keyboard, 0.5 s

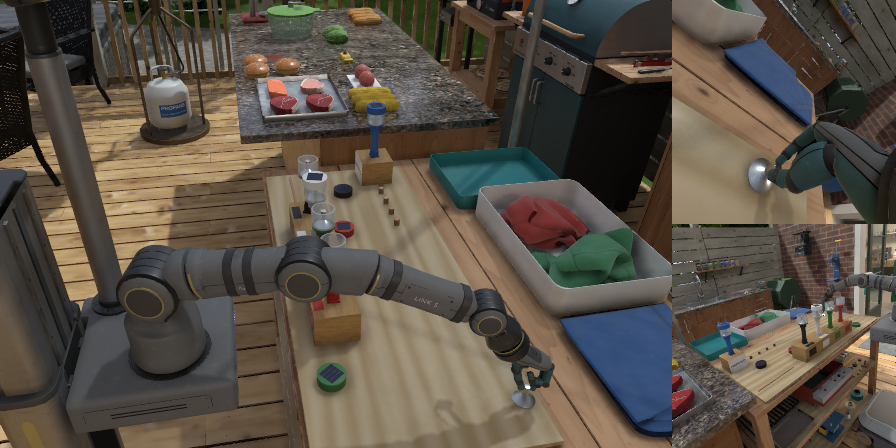R 362 819 693, 0 100 0, 100 0 -8, 1, tips 13 30 104, 13 50 105, 5 37 61. Base. Camera 872, 0 55 84, 100 0 0

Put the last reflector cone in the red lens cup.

> a16 r74 w9 e4 x1 index 0 -1 -1 middle 0 0 -3
